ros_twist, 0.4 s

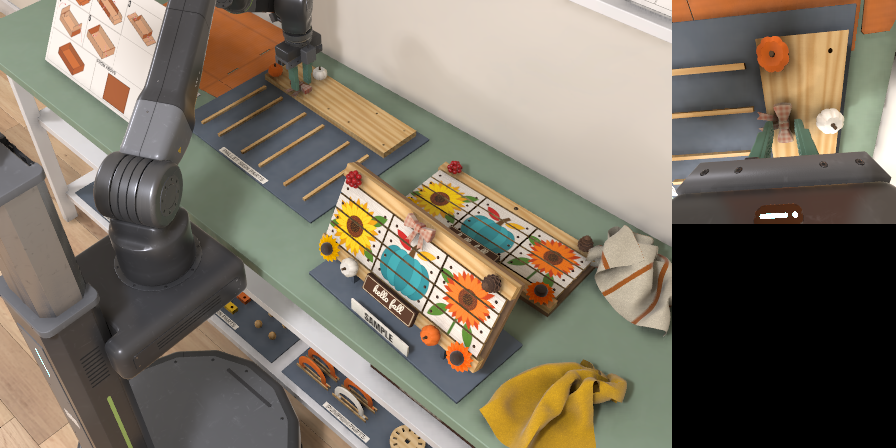R 676 230 48, 0 -1 -100, 100 -5 0, 30. Base. Camera -407 -930 1229, 49 48 -73, 68 -73 -2

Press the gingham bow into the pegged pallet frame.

twist: {linear: {x: 0.000, y: 0.001, z: -0.011}, angular: {x: 0.00, y: 0.00, z: 0.00}}
gripper: {position: 0.030}
cmd_vel: {linear: {x: 0.000, y: 0.000}, angular: {z: 0.000}}
